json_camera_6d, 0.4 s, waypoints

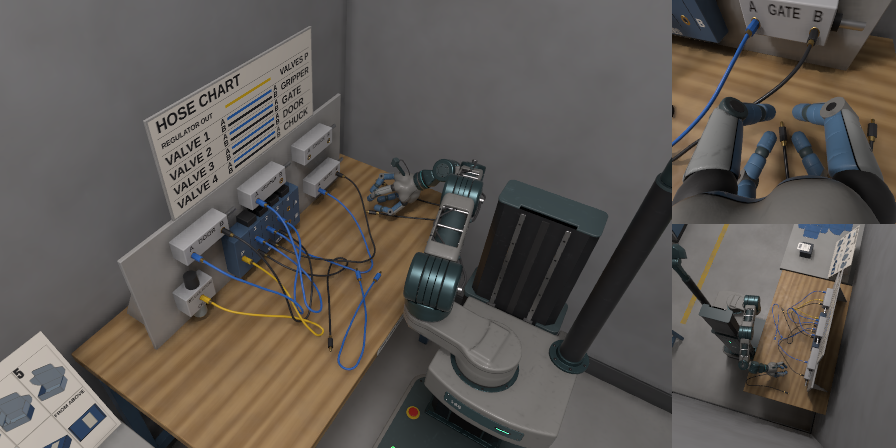R 135 -85 1658, -77 29 57, 61 3 79, 39, tips 0 -28 157, 29 0 157, 0 29 158, -28 0 158. Base. Camera 1146, 1 -73 -69
{"arm": {"position": [0.135, -0.085, 1.658], "rotation": [-0.212, -0.957, 0.199, 0.607, 0.031, 0.794], "gripper": 0.039, "thumb": [0.000, -0.028, 0.157], "index": [0.029, 0.000, 0.157], "middle": [0.000, 0.029, 0.158], "ring": [-0.028, 0.000, 0.158]}, "base": [0.000, 0.000, 0.000]}

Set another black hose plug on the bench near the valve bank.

{"arm": {"position": [0.126, -0.050, 1.691], "rotation": [-0.302, -0.937, 0.179, 0.542, -0.014, 0.840], "gripper": 0.039, "thumb": [0.000, -0.028, 0.157], "index": [0.029, 0.000, 0.157], "middle": [0.000, 0.030, 0.158], "ring": [-0.029, 0.000, 0.158]}, "base": [0.000, 0.000, 0.000]}
